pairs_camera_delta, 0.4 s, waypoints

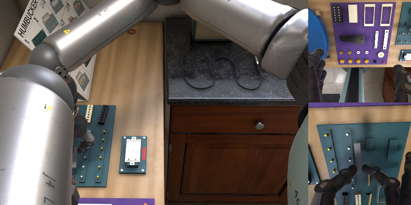R -207 121 850, -4 63 78, -100 0 -5, 7, tips 0 -14 145, 23 89 140, 0 11 146, -23 89 140. L -153 195 513, 1 66 75, 10 -75 66, 126, tips 0 76 145, 23 -74 147, 0 -74 147, -23 -74 147. Base. Camera 769, 0 -66 -75

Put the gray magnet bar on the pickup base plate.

R: position x=+83 y=-25 z=+12 rotation rx=+6.7 ry=+0.7 rz=+1.2 grip=-7 thumb thumb_x=+0 thumb_y=+6 thumb_z=-2 index index_x=+0 index_y=-3 index_z=+2 middle middle_x=+0 middle_y=-10 middle_z=-4 ring ring_x=+0 ring_y=-3 ring_z=+2 | L: position x=+0 y=+0 z=+0 rotation rx=+0.0 ry=+0.0 rz=+0.0 | base forward=+0 left=+0 turn_left=+0.0
